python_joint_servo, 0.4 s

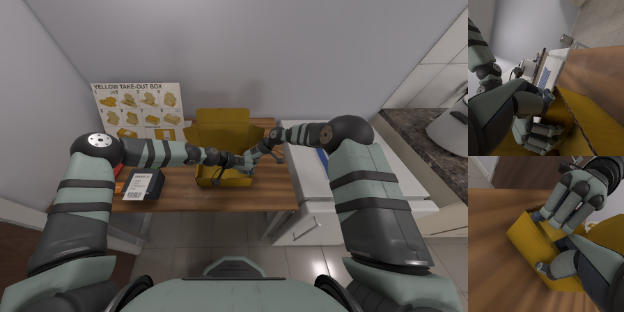R joints 108 4 6 69 -38 -38 -74, 541 -76 34, 0 0 -100, -10 99 0, 6, tips 13 32 103, 18 51 105, 3 50 105, -11 50 101. L joints 98 22 53 96 -4 -9 -111, 494 -68 72, 28 -35 -89, 13 94 -33, 0, tips 29 -55 85, 17 -35 54, 5 -34 54, -8 -32 49. Torso joints 757. Base. Head 0 52. Camera 131 0 633, 62 0 -79, 0 -100 0
right.servo_j([1.886, 0.076, 0.110, 1.205, -0.661, -0.656, -1.285])
right.gripper.move(0.006)
right.move_thumb(0.013, 0.032, 0.103)
right.move_index(0.018, 0.051, 0.105)
right.move_middle(0.003, 0.050, 0.105)
right.move_ring(-0.011, 0.050, 0.101)
left.servo_j([1.719, 0.391, 0.919, 1.676, -0.067, -0.150, -1.946])
left.gripper.move(0.000)
left.move_thumb(0.029, -0.055, 0.085)
left.move_index(0.017, -0.035, 0.054)
left.move_middle(0.005, -0.034, 0.054)
left.move_ring(-0.008, -0.032, 0.049)
torso.move(0.757)
base.move(0.000, 0.000, 0.000)
head.move(-0.001, 0.900)

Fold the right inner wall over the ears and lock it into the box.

right.servo_j([1.876, 0.076, 0.111, 1.199, -0.659, -0.655, -1.286])
right.gripper.move(0.000)
right.move_thumb(0.013, 0.035, 0.102)
right.move_index(0.017, 0.047, 0.104)
right.move_middle(0.003, 0.047, 0.103)
right.move_ring(-0.011, 0.052, 0.102)
left.servo_j([1.680, 0.382, 0.901, 1.643, -0.093, -0.156, -1.971])
left.move_index(0.017, -0.035, 0.053)
left.move_ring(-0.008, -0.032, 0.050)
head.move(-0.002, 0.897)
